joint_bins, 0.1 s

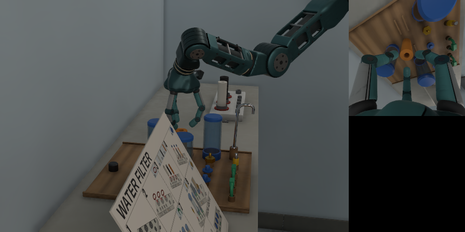R joints -54 48 63 -43 -109 -101, 450 386 145, 0 0 -100, -76 66 0, 45, tips 0 -31 152, 26 15 153, -27 15 153. Torso joints 698. Base. Camera -17 1489 554, 38 -87 -31, -91 -41 1

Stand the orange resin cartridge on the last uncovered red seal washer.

128 127 127 129 129 129 78 128 128 128 128 128 128 128 128 128 128 128 128 128
